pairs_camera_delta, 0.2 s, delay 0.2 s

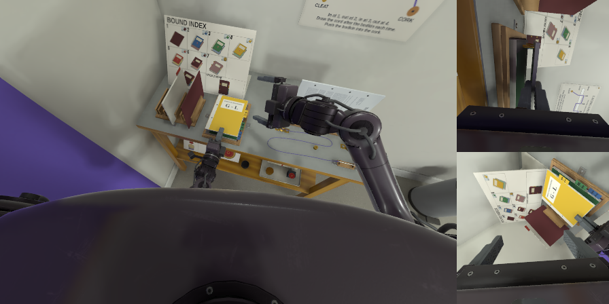R 99 -167 547, -50 -43 75, -5 88 47, 110. L -31 -92 764, 28 -86 42, 1 -44 -90, 5. Base. Camera 707, 0 -42 -91

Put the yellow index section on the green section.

R: position x=+0 y=+0 z=+0 | L: position x=+0 y=+4 z=+9 rotation rx=-2.0 ry=-0.5 rz=+0.3 grip=-5 | base forward=+0 left=+0 turn_left=+0.0
